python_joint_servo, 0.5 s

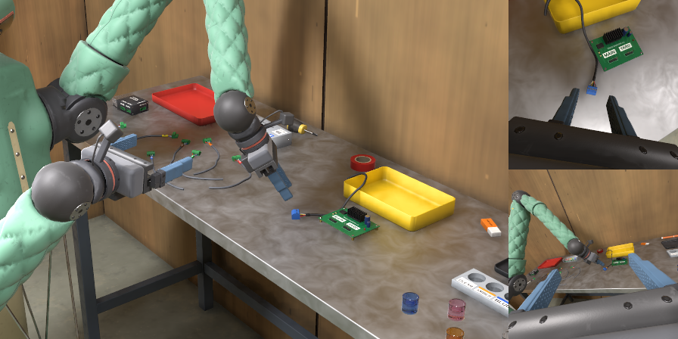R joints 65 26 -31 104 -59 65 -25, 715 13 321, -19 98 -7, 98 18 -10, 110. L joints -13 146 2 134 -95 49 112, 606 431 71, 36 37 -86, 72 -69 0, 46. Torso joints 472. Camera 1746 -749 888, -66 62 -43, 69 72 -1
right.servo_j([1.127, 0.449, -0.548, 1.814, -1.032, 1.131, -0.444])
right.gripper.move(0.110)
left.servo_j([-0.222, 2.546, 0.038, 2.343, -1.653, 0.852, 1.963])
left.gripper.move(0.046)
torso.move(0.472)

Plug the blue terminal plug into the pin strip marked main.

right.servo_j([1.127, 0.449, -0.548, 1.813, -1.032, 1.131, -0.445])
left.servo_j([-0.245, 2.510, 0.048, 2.340, -1.691, 0.877, 1.978])
